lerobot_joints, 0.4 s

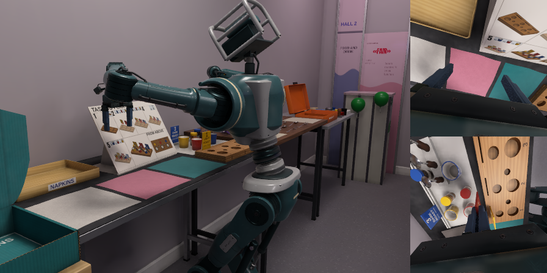R joints 115 73 -99 118 -76 100 139, 371 -325 1034, 0 0 -100, -100 7 0, 3. L joints 110 55 -97 101 -76 98 -133, 452 268 1043, 0 0 -100, 0 -100 0, 110. Torso joints 366. Base. Camera -527 1252 1263, 50 -84 -19, -86 -52 0
{"right_j1.pos": 115.0, "right_j2.pos": 73.4, "right_j3.pos": -98.5, "right_j4.pos": 117.6, "right_j5.pos": -76.3, "right_j6.pos": 100.2, "right_j7.pos": 138.7, "right_grip.pos": 3, "left_j1.pos": 110.4, "left_j2.pos": 54.7, "left_j3.pos": -96.5, "left_j4.pos": 101.1, "left_j5.pos": -76.4, "left_j6.pos": 97.7, "left_j7.pos": -133.4, "left_grip.pos": 100, "t1.pos": 365.7, "forward.pos": 0.0, "left.pos": 0.0, "turn_left.pos": 0.0}

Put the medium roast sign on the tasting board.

{"right_j1.pos": 113.7, "right_j2.pos": 81.7, "right_j3.pos": -98.5, "right_j4.pos": 124.4, "right_j5.pos": -78.0, "right_j6.pos": 100.3, "right_j7.pos": 137.8, "right_grip.pos": 3, "left_j1.pos": 110.4, "left_j2.pos": 54.7, "left_j3.pos": -96.5, "left_j4.pos": 101.1, "left_j5.pos": -76.5, "left_j6.pos": 97.7, "left_j7.pos": -133.4, "left_grip.pos": 100, "t1.pos": 365.8, "forward.pos": -0.2, "left.pos": -0.2, "turn_left.pos": 0.0}
